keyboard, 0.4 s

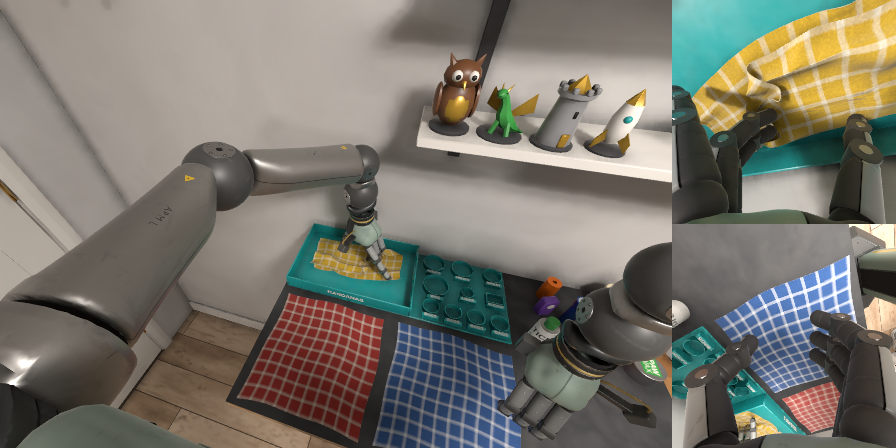R 312 532 150, -1 100 -2, -64 -3 -77, 54, tips 0 -37 145, 23 35 147, 0 35 147, -23 35 147. L 79 625 530, 10 99 5, -74 5 67, 76, tips 0 79 144, 23 -96 135, 0 -15 147, -23 -15 147. Base. Camera 650, 0 69 72, 100 0 0

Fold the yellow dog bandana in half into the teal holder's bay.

L> d1 f4 x1 index 0 1 1
